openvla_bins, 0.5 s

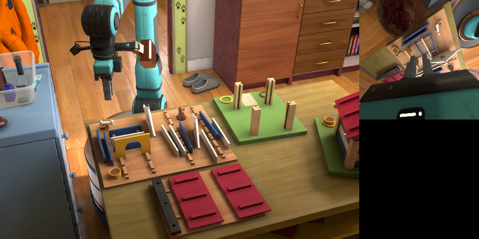R -207 -76 1237, 0 83 56, -1 -56 83, 17. Camera 839, -1 -83 -56

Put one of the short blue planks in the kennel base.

162 194 167 128 87 99 39
